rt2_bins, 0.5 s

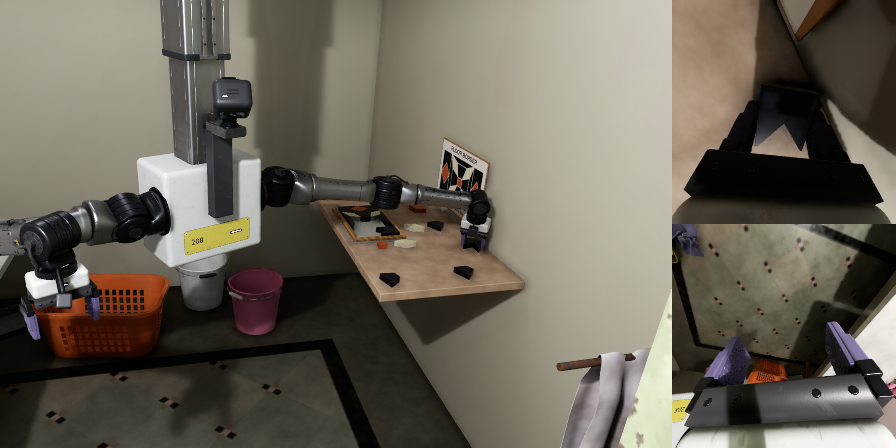R 379 -492 1047, 0 0 -100, 0 -100 0, 94. L 359 885 842, -11 25 -96, 91 41 0, 59. Base. Camera 1346 -709 1636, -68 63 -39, 66 75 6

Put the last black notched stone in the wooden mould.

0 128 128 128 128 128 128 0 126 126 153 128 128 111 122 128 128 128
